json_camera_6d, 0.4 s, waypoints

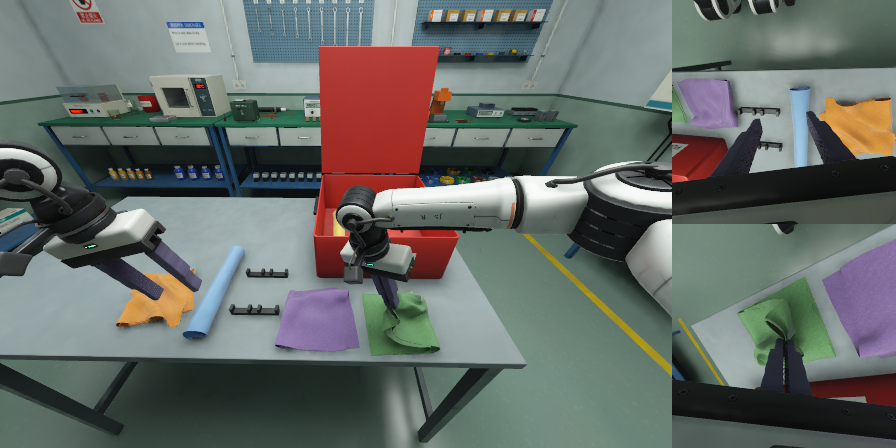R 125 173 506, 35 76 55, -79 -7 61, 4. L -310 122 429, 20 71 68, -97 22 6, 70. Base. Head 0 36. Camera 1317, 0 -81 -59
{"right": {"position": [0.125, 0.173, 0.506], "rotation": [-0.502, 0.644, -0.577, -0.792, -0.075, 0.605], "gripper": 0.004}, "left": {"position": [-0.310, 0.122, 0.429], "rotation": [0.107, 0.671, -0.734, -0.973, 0.223, 0.061], "gripper": 0.070}, "base": [0.000, 0.000, 0.000], "head": [0.001, 0.630]}

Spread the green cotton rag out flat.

{"right": {"position": [0.116, 0.177, 0.508], "rotation": [-0.394, 0.719, -0.572, -0.785, 0.060, 0.617], "gripper": 0.002}, "left": {"position": [-0.310, 0.121, 0.429], "rotation": [0.107, 0.672, -0.733, -0.973, 0.223, 0.062], "gripper": 0.070}, "base": [0.000, 0.000, 0.000], "head": [0.001, 0.632]}
